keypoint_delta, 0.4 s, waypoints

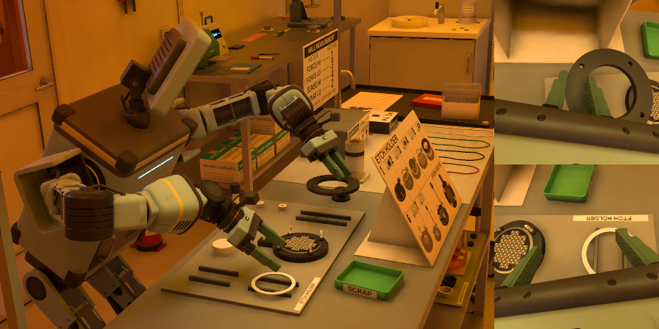R 35 758 1482, 76 64 -10, -14 0 -99, 110. L 227 694 1804, 55 70 -45, -62 -1 -78, 27. Base. Camera 832, -2 34 94, 100 5 0

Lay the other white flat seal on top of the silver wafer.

R479502472514500462470500472 L500499500503500505496500495 B500500500
